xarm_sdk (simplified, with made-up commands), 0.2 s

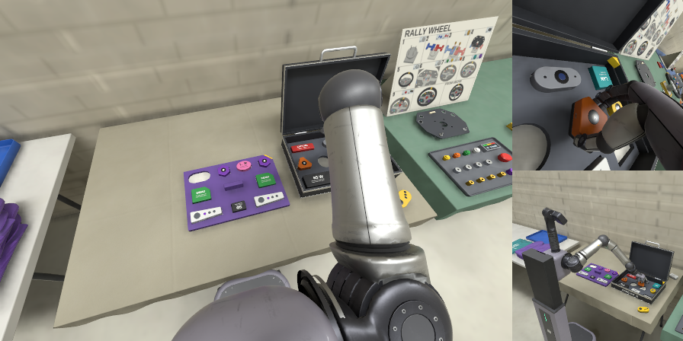R 491 -467 66, 0 0 -100, 48 -88 0, 45, tips 12 10 105, 20 67 106, 5 68 105, -8 36 47. Base. Head -14 57. Camera 119 -20 662, 52 -13 -84, -25 -97 0
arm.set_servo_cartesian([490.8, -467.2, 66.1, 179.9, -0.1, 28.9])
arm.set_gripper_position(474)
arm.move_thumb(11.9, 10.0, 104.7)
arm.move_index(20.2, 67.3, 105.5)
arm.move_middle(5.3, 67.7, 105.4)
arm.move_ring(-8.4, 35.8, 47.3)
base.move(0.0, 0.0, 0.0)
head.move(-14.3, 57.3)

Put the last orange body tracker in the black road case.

arm.set_servo_cartesian([483.7, -485.0, 61.0, 179.6, -0.4, 27.8])
arm.set_gripper_position(320)
arm.move_thumb(13.5, 27.9, 102.5)
arm.move_index(18.8, 58.0, 104.5)
arm.move_middle(5.5, 59.1, 103.2)
arm.move_ring(-8.4, 35.9, 47.2)
base.move(0.0, 0.1, 0.0)
